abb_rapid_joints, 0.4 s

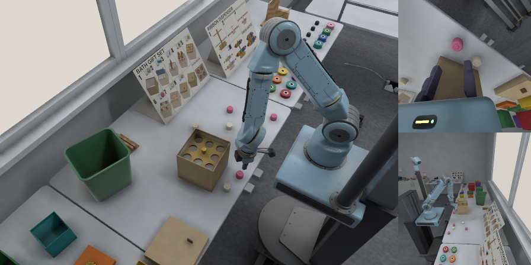R joints -12 38 37 140 -79 27 61, 306 221 110, 1 0 -100, -71 70 -1, 45. Torso joints 584. Base. Camera 101 884 1093, 34 -55 -76, -85 -53 1
MoveAbsJ [-11.8,38.2,37.3,140.2,-79.5,27.2,61.2], vmax, fine, tool0;
g_MoveTo 45.5;
Set_torso [583.5];
Set_base [0.0,0.0,0.0];

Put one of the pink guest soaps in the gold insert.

MoveAbsJ [-17.2,43.4,30.1,140.1,-94.9,23.4,72.8], vmax, fine, tool0;
Set_base [0.0,0.3,0.0];
